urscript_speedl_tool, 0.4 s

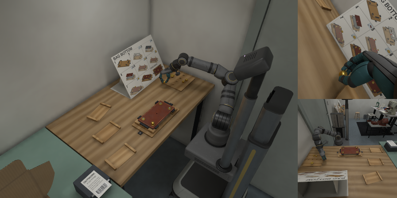R 117 936 1287, 0 100 1, -95 0 31, 10, tips 13 27 104, 20 51 105, 5 49 105. Base. Camera 1006, 1 65 76, 100 -1 0

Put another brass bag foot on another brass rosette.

speedl(in_tool([0.191, 0.030, -0.013, 0.00, 0.01, -0.71]), a=5)
rq_move(255)
set_thumb([0.000, 0.000, 0.000])
set_index([0.000, 0.000, 0.000])
set_middle([0.000, 0.000, 0.000])
set_base([0.000, 0.000, 0.000])
